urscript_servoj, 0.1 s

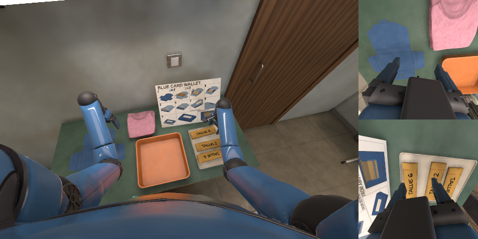R joints -3 21 76 0 -97 60, 563 -187 101, -1 0 -100, -83 -55 1, 68. L joints 28 19 96 0 -115 -28, 482 428 193, 0 0 -100, 0 -100 0, 94. Torso joints 805. Base. Camera 100 5 897, 54 4 -84, 7 -100 0
servoj([-0.0598, 0.3683, 1.3206, -0.0029, -1.6947, 1.0475]) # right
rq_move(71) # right
servoj([0.4872, 0.3241, 1.6801, -0.0008, -2.0041, -0.4875]) # left
rq_move(0) # left
set_torso([0.805])
set_base([0.000, 0.000, 0.0000])

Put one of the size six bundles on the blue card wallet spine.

servoj([-0.1330, 0.3896, 1.2368, -0.0026, -1.6244, 1.2606]) # right
set_base([0.000, 0.000, 0.0001])
